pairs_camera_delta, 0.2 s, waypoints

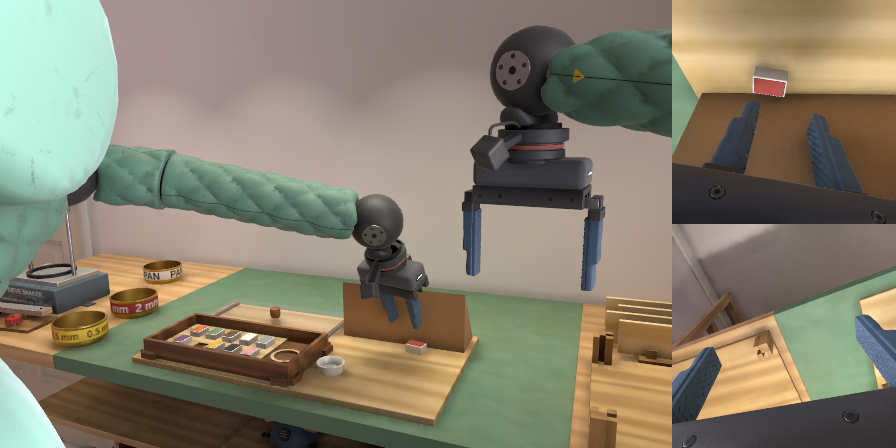R 208 50 603, 3 98 19, -84 -8 54, 110. L 123 167 997, 28 82 50, -76 -12 63, 40. Camera 437, -3 -98 -19

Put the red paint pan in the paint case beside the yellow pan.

R: position x=+0 y=+0 z=+0 rotation rx=+0.0 ry=+0.0 rz=+0.0 | L: position x=+19 y=+10 z=-2 rotation rx=+0.4 ry=-4.1 rz=-2.7
